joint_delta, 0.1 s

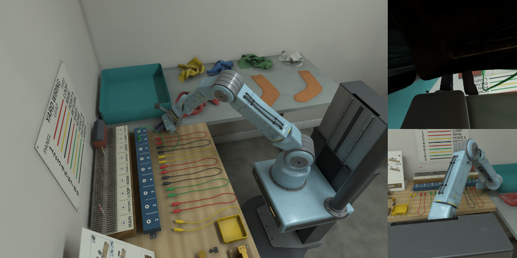R joints 27 48 -23 98 88 61 35, 617 -348 14, 81 9 -57, -11 99 1, 15. Torso joints 449. Base. Camera 620 565 865, -15 -71 -69, -98 20 0

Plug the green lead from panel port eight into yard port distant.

R500500500500500500500486
